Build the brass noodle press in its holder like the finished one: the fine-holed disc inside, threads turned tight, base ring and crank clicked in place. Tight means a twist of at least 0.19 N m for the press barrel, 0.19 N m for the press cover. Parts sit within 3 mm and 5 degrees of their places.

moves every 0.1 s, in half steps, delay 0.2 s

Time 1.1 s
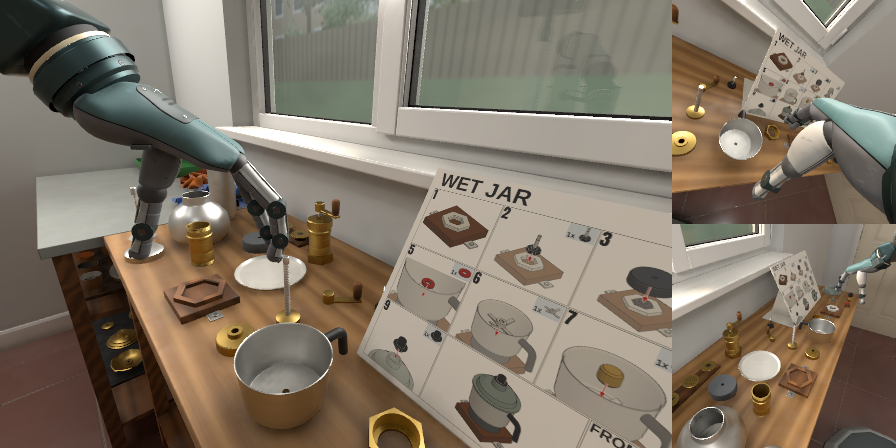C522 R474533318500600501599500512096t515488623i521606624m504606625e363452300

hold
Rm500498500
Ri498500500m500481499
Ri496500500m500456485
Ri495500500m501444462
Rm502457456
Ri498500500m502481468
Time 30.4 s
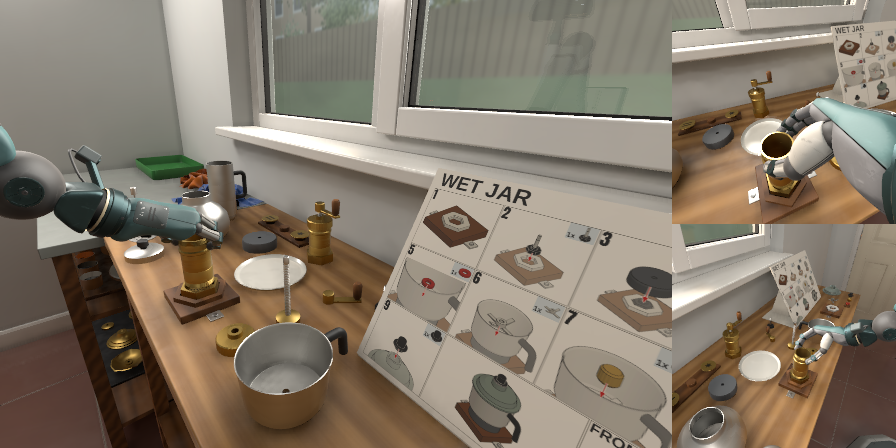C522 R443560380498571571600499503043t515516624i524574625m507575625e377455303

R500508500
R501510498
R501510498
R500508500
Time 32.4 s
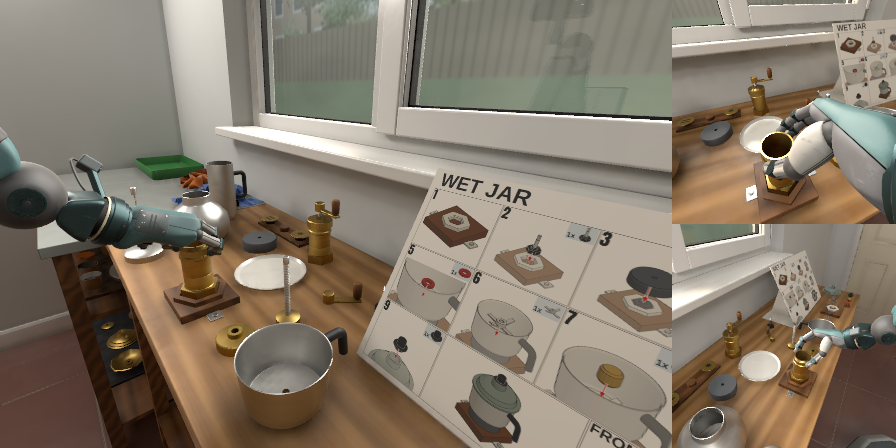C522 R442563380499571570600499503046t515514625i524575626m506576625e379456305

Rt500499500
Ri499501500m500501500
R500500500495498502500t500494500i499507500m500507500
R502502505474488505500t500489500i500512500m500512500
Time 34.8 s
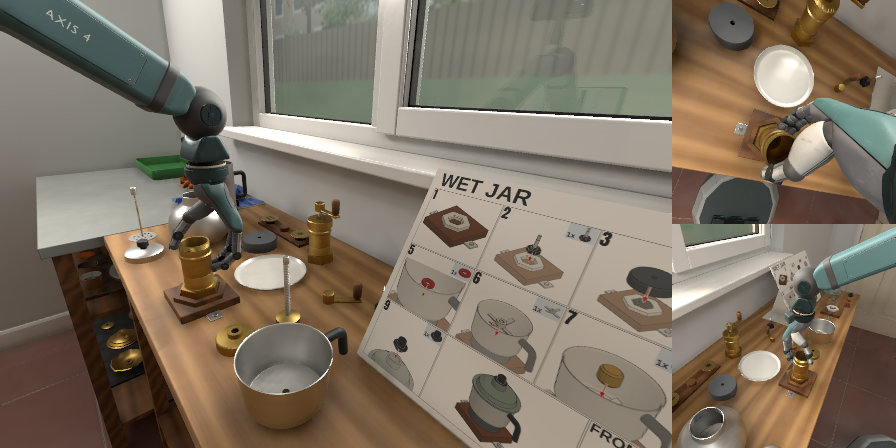C522 R443567381440580500580560501061t514509625i524585626m506585625e395468321

R494502487500616500500
R493500491499616502500
R490500492499614502500
R490502494499612502500
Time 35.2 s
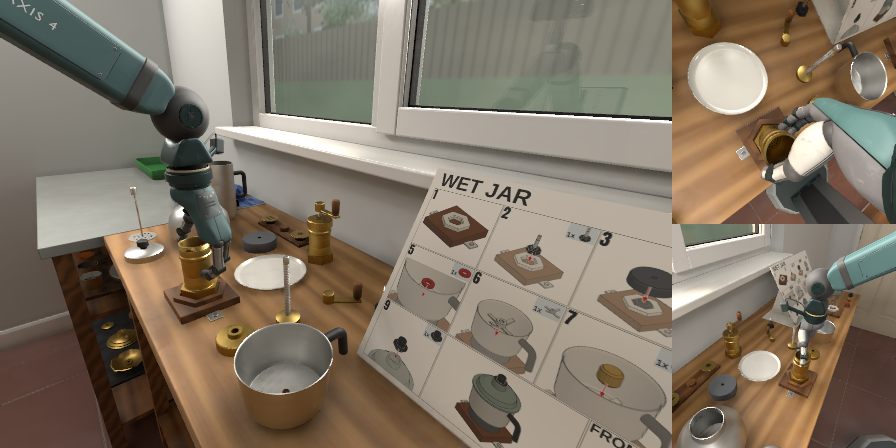C522 R443567380461580546553560440061t514509625i524584626m506585625e391464317

R488500498499610502500t502510500
R489500500499608502500
R491500501500602500500
R492500503500588500500
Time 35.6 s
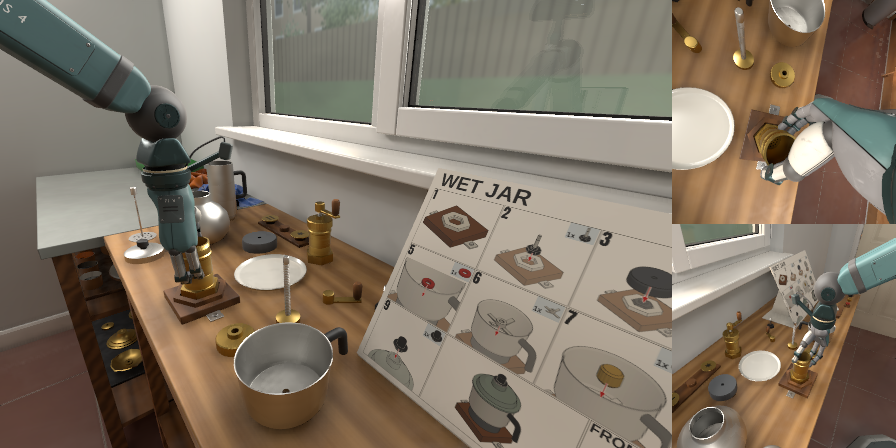C522 R442567380500580560499560420061t515509625i524585626m506585625e387462316

R495502502500568500500t501507500i499497500m500495500
R497502501500536500500t500502500i500499500m500499500
Rt500499500i500501500m500501500
Rt500497500i500504500m500504500
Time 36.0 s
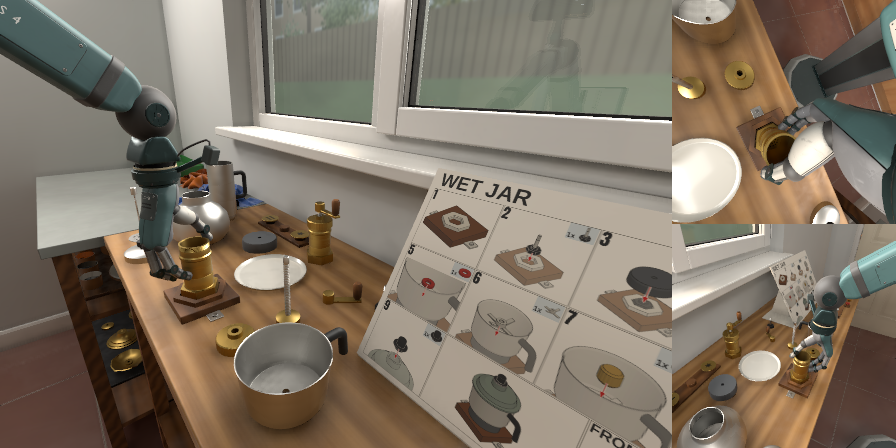C522 R442567380529580553462560430061t515508625i524585626m506585625e386462317

Rt500495500i500506500m500507500
R500500500t500492500i500508500m500507500
Rt500494500i500505500
hold
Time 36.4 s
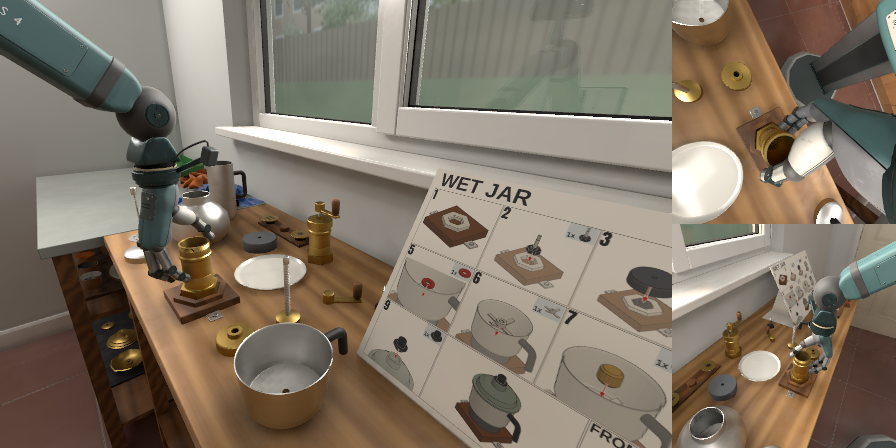C522 R442567380529580553461560430072t515503625i525591626m506591625e386462317

hold
hold
R503500499500476500500
R505500498500446500500
R509500499500422500500
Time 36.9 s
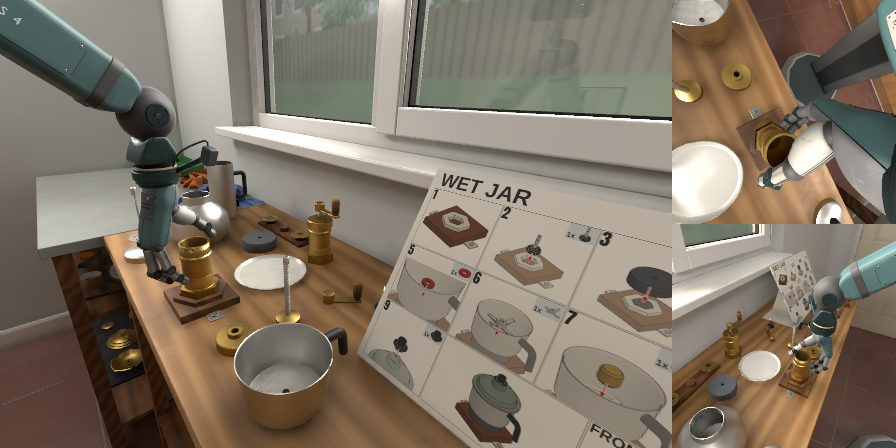C522 R442567380522580556471560426078t515500625i524593626m506593625e386462317

R511500500500406500500
R511500500500398500500
R510500502500396500500
R509500505500394500500
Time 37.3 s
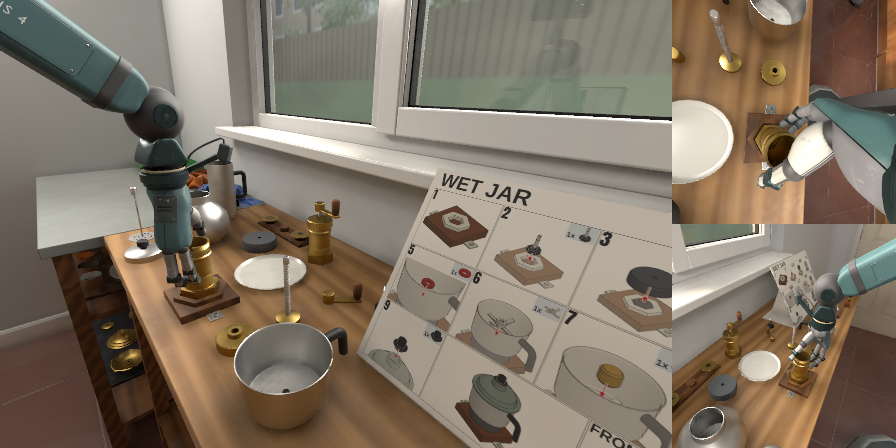C522 R442567380481580557525560424078t515500625i524593626m506593625e389463316

R508500507500394500500
R508498507500392500500
R505500508501390498500
R502500511503388499500
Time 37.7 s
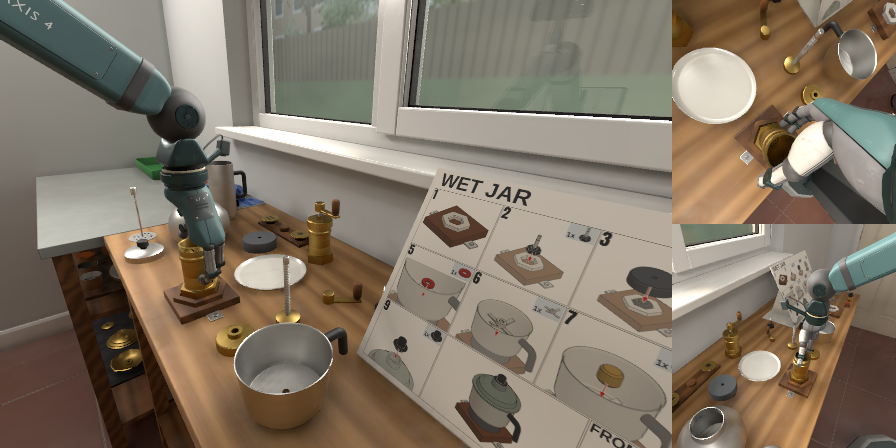C522 R443567381448580531568560458078t515500625i524593626m506593625e393466318

R500500511500386500500
R498500510500386500500
R496500511500382500500
R492500510500382500500
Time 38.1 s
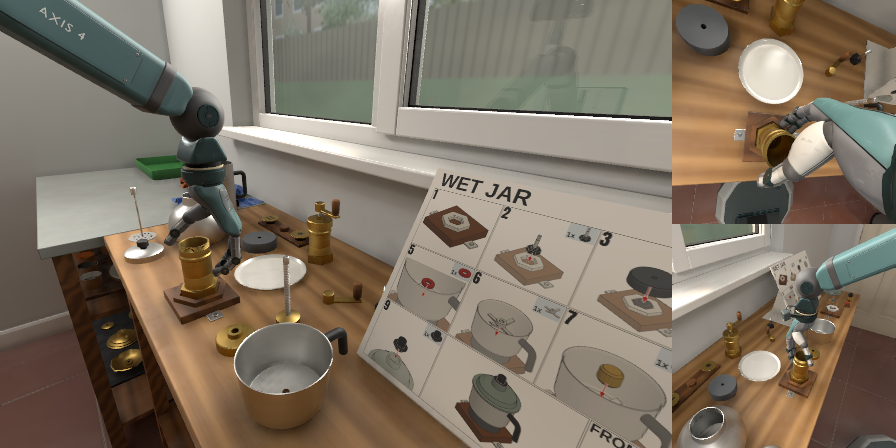C522 R443567381442580482576560523078t515500625i524593626m506593625e396469323

R493500508500382500500
R492500505500382500500
R488500504500380500500
R487500501500380500500
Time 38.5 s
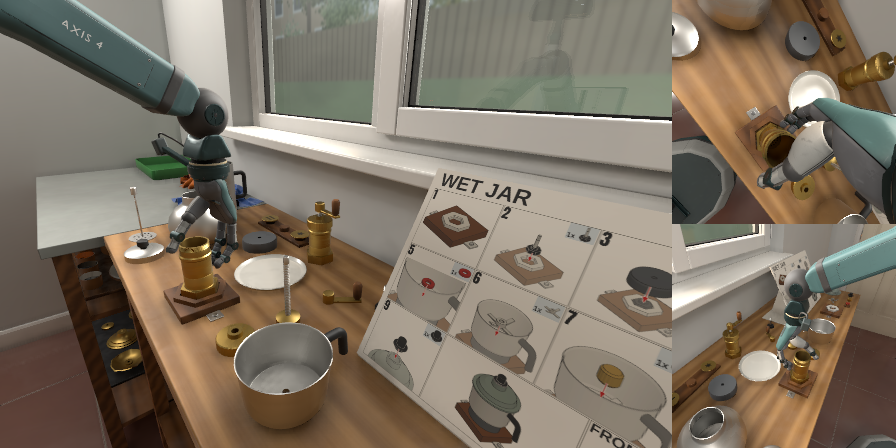C522 R442567381477580444530560574078t515500625i524593626m506593625e396472327

R488498498500380500500
R490498494500382500500
R491500495500384500500
R492500493500386500500
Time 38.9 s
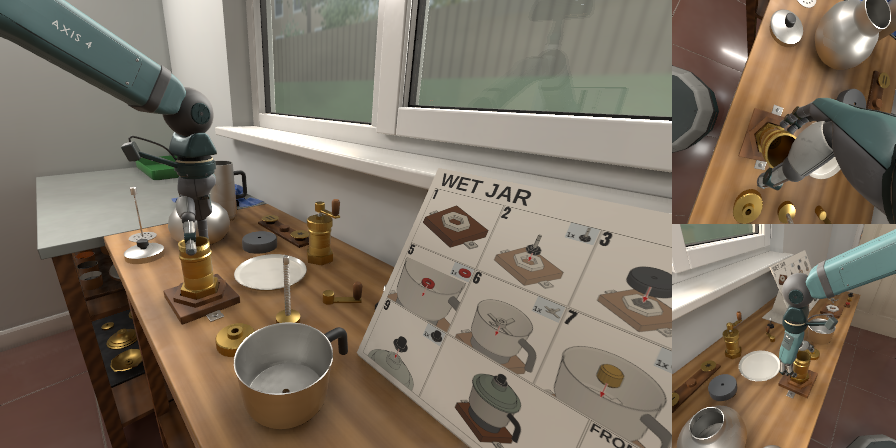C522 R442567381529580448461560570078t515500625i524593626m506593625e392470327

R495500490500386500500
R496500488500386500500
R498500489497388501500
R502500490499392502500
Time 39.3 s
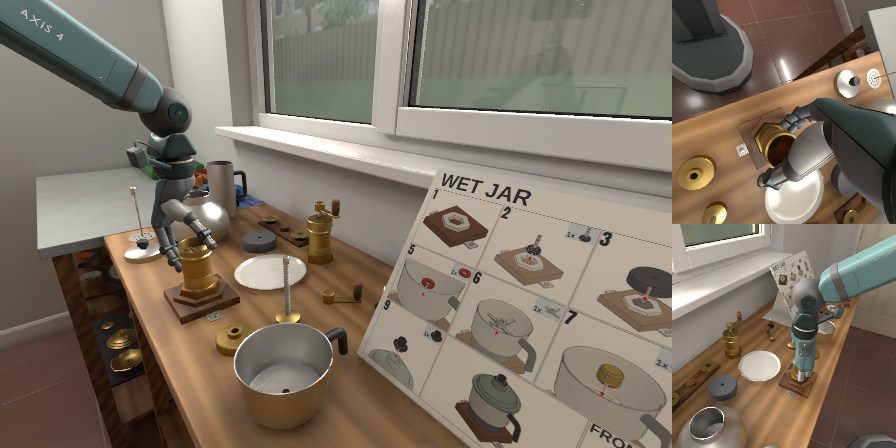C522 R442567381559580488422560517078t515500625i524593626m506593625e388466323

R504500491500396500500
R503500493500412500500
R502498494500432500500t500504499i499496499m500494500
R503500497500462500500t500510499i499490499m500489500
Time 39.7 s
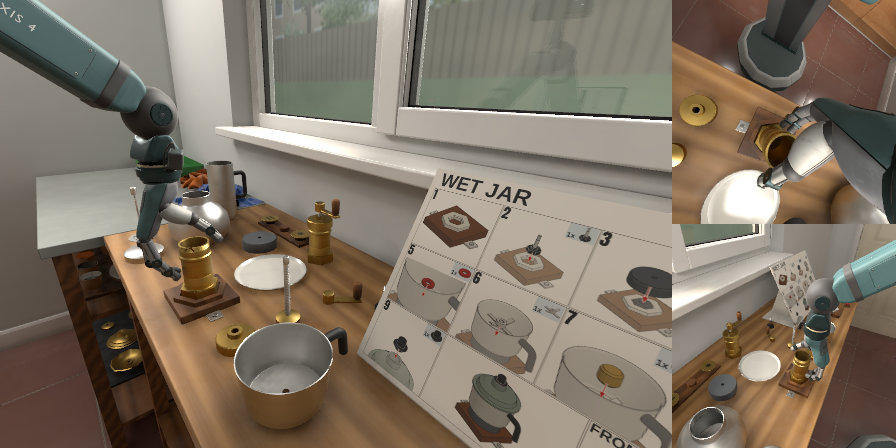C522 R442567380552580531431560459078t515500625i524593626m506593625e386463319

Rt500510500i500490500m500494501
R500500500500498500500t500505500i500494500m500495500
Rt500501500i500499500m500499500
Rt500504500i499497500m500497499
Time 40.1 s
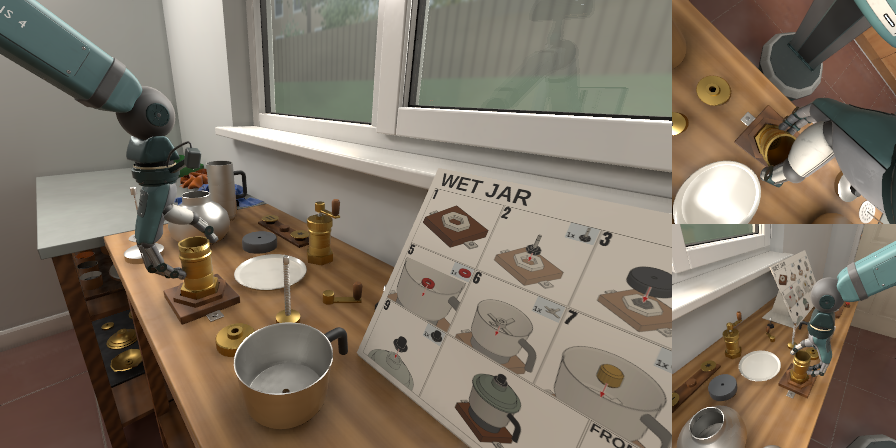C522 R442567380546580539440560448063t515508624i524585625m506586625e386462318

Rt500509500i499496500m500496499
Rt500511500i499494500m500494499
hold
Ri500494500m500493500
hold
Rm500493499
Rt501510499
R499500502500504500500
R499500504500526500500
R498500506501554498500
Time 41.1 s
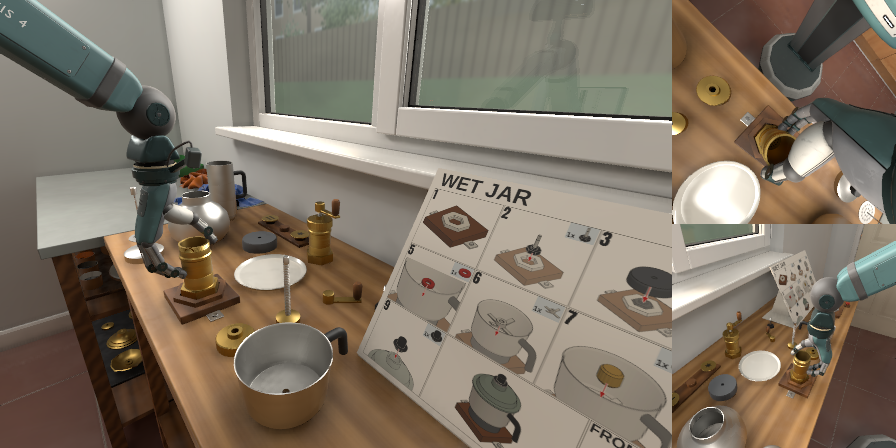C522 R442567380546580538439560448060t515509624i524584625m506585625e386463318

R497500507501580498500
R498500510501598498500
R500502511501606498500
R502502511501610498500
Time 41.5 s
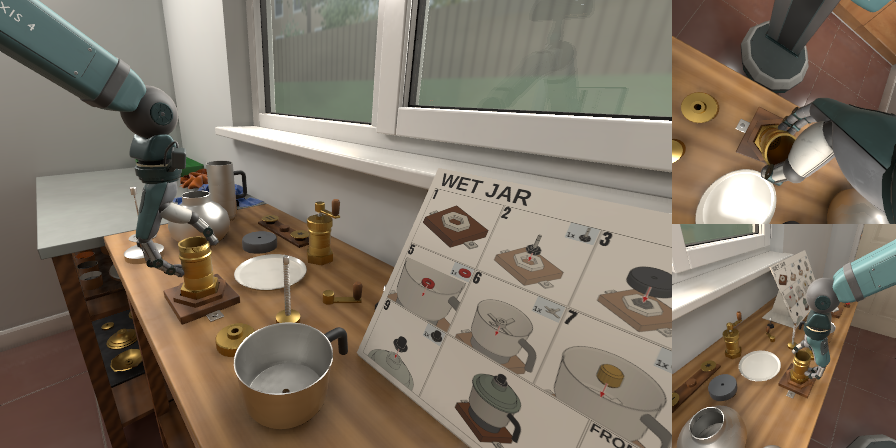C522 R441567381558580514422560480060t515509624i524584625m506586625e387464322

R505500510501612498500
R507500509501614498500
R510502508501614498500
R510502506501616498500
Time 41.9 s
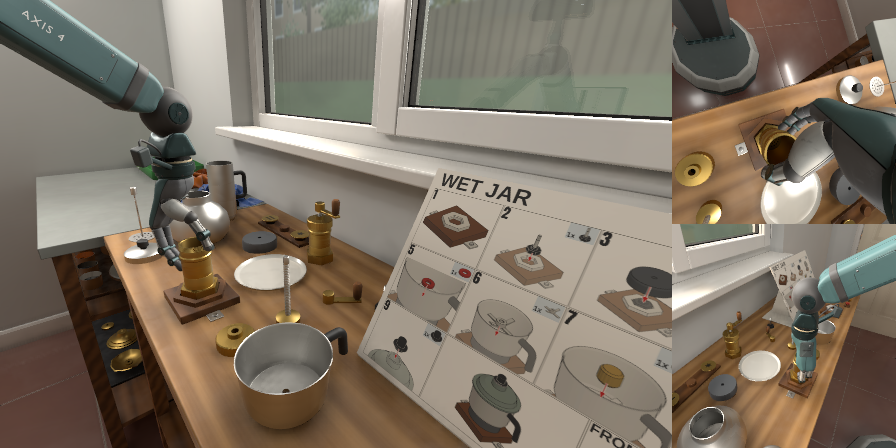C522 R441567381546580462438560550060t515509624i524584625m506586625e390469326

R512500502501618498500
R513500501501618498500
R513502499500620500500
R513500494500620500500
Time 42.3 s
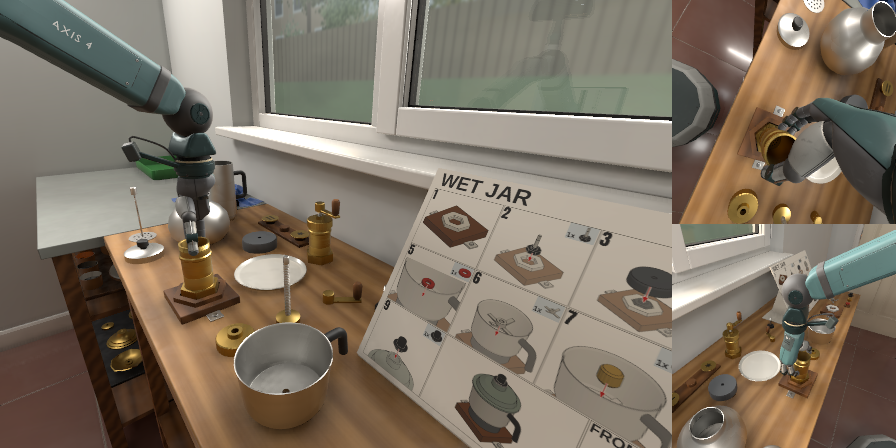C522 R442567382501580440499560580060t515509624i525584625m506586625e394471328

R512500492500620500500
R510500491500620500500
R506500490499618502500
R505500487499616502500
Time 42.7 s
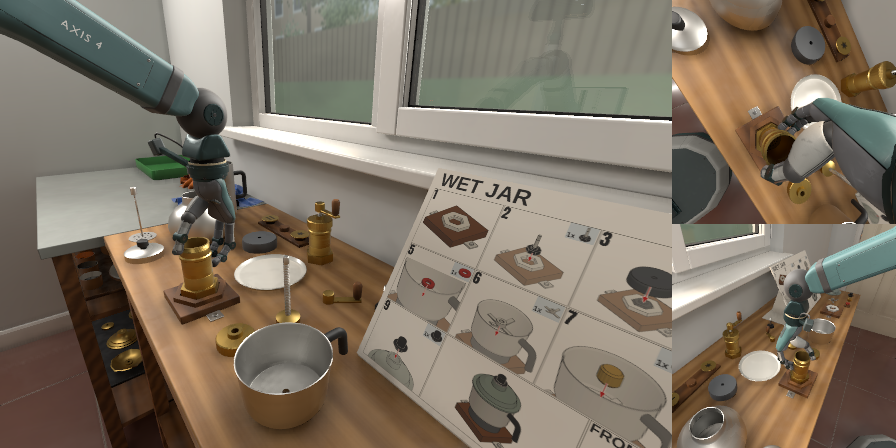C522 R443567381459580457556560558060t516509624i525584625m506585625e396471325

R502502488499616502500
R499502487499614502500
R496500488499612502500
R495500490499610502500
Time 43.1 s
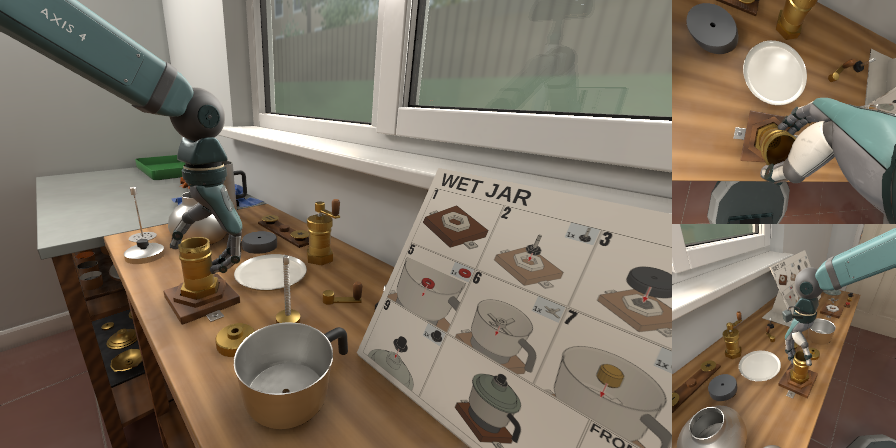C522 R443567381441580511579560487060t515509624i525584625m506585625e394467320

R493500491499610502500
R492500493499608502500
R491500495499608502500
R488500498499604502500i498494500m501495500
